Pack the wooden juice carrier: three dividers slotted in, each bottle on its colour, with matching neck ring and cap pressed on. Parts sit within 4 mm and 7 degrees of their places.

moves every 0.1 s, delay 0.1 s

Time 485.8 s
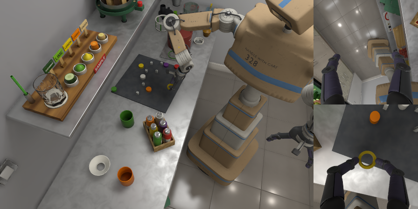C556 R520788477466594503510500599039t500476645i500531646e520695516 L617694327500600500428500569126t500575646i500426647e660630364

R484480452500485500500e496484471
R484481452500483500500e498487475
R485482453500482500500e499490478
R486482456500482500500
R487483459499482500500
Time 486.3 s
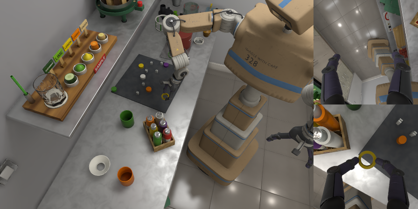C556 R509778449467594493477499597039t500476645i500531646e518685498 L617694327500600500428500569126t500575646i500426647e660630364

R487485460499481500500
R487487463500481501500
R488487465500481501500
R489488465499481500500
R490489468499482500500
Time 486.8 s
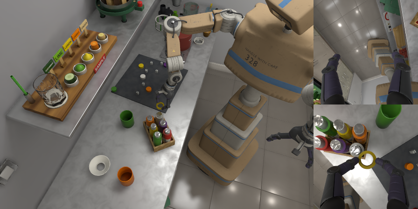C556 R502771428472594481444500583039t500476645i500531646e519682490 L617694327500600500428500569126t500575646i500426647e660630364

R489490469499481501500
R490491471500481501500
R490493471500481500500
R491495473500482500500
R491497473499482500500
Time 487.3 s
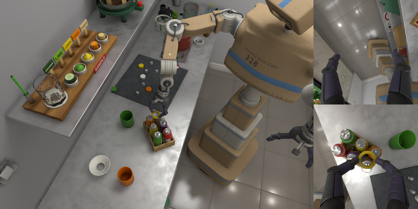C556 R496768413479594474421500562039t500476645i500531646e520681482 L617694327500600500428500569126t500575646i500426647e660630364

R492500476499482500500
R494506482500486501500
R497510489500492501500
R500509495499496501500
R501506500
